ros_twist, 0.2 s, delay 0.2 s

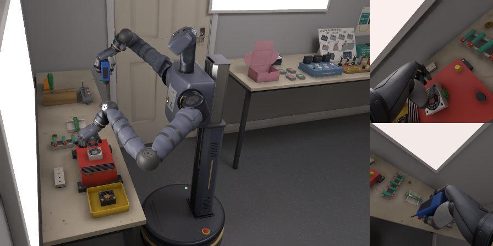R 421 -225 322, 4 -3 -100, 99 -10 4, 35, tips 17 17 124, 22 67 126, 3 67 126, -12 54 120, -28 60 109. L 546 136 105, 1 4 -100, -100 -7 -2, 9, tips 17 -29 107, 18 -64 108, 6 -43 73, -10 -41 63, -22 -39 58. Camera 574 1500 1041, -29 -81 -51, -95 30 7

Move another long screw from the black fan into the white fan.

right_twist: {linear: {x: 0.000, y: 0.000, z: 0.000}, angular: {x: 0.00, y: 0.00, z: 0.00}}
right_gripper: {position: 0.020}
right_thumb: {thumb_x: 0.000, thumb_y: 0.000, thumb_z: 0.000}
right_index: {index_x: 0.000, index_y: 0.000, index_z: 0.000}
right_middle: {middle_x: 0.000, middle_y: 0.000, middle_z: 0.000}
right_ring: {ring_x: 0.000, ring_y: 0.000, ring_z: 0.000}
right_little: {little_x: 0.000, little_y: 0.000, little_z: 0.000}
left_twist: {linear: {x: -0.054, y: 0.198, z: 0.024}, angular: {x: -0.04, y: 0.01, z: 0.00}}
left_gripper: {position: 0.009}
left_thumb: {thumb_x: 0.000, thumb_y: 0.000, thumb_z: 0.000}
left_index: {index_x: 0.000, index_y: 0.000, index_z: 0.000}
left_middle: {middle_x: 0.000, middle_y: 0.000, middle_z: 0.000}
left_ring: {ring_x: 0.000, ring_y: 0.000, ring_z: 0.000}
left_little: {little_x: 0.000, little_y: 0.000, little_z: 0.000}
